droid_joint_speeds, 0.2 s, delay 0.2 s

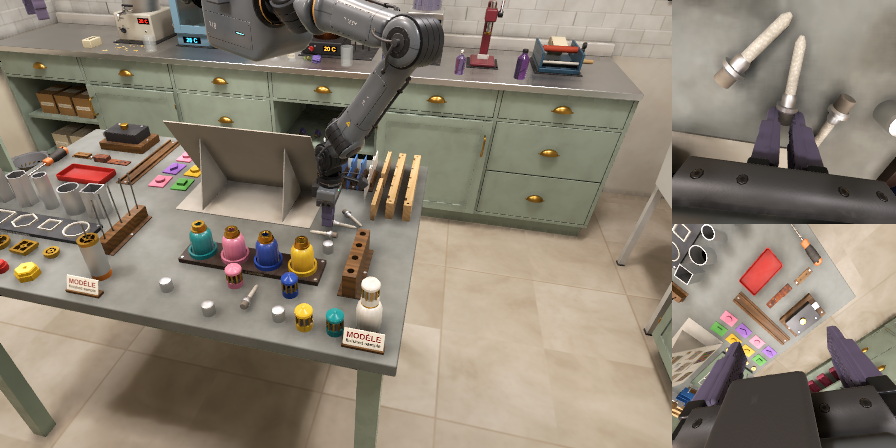R joints -12 137 12 102 -73 43 119, 425 -459 493, 0 0 -100, 0 -100 0, 94. L joints 51 92 -134 129 -7 -35 36, 76 380 20, 3 -5 -100, 84 54 0, 15. Torso joints 754. Base. Camera 768 1131 751, -56 -58 -59, -72 69 0

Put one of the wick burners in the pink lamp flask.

[0.00, 0.01, 0.00, -0.01, -0.01, 0.02, -0.01, 0.00, -0.45, 0.47, 0.85, 0.34, -0.53, 0.26, 0.04, 0.90, -0.007, 0.000, 0.000, 0.00]
